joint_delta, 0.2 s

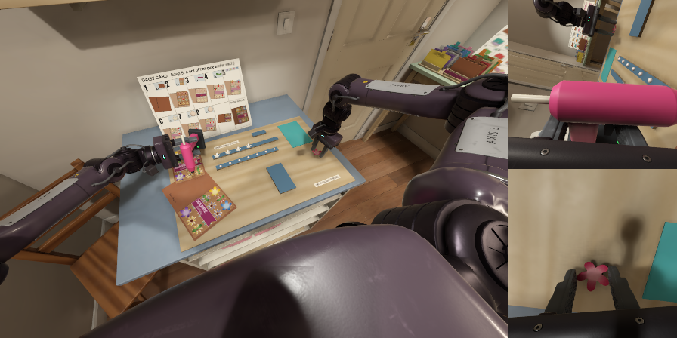R joints 106 69 -126 84 -69 8 2, 464 -475 38, 0 0 -100, 98 22 0, 38. L joints 66 39 -87 72 -12 51 -23, 589 5 145, 3 -99 -12, -18 11 -98, 48. Torso joints 701. Base. Head -23 55. Camera 124 -30 600, 53 -22 -82, -38 -92 0

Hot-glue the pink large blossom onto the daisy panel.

R520508516570471480551496 L477576492639543425515499 T499 B500500500
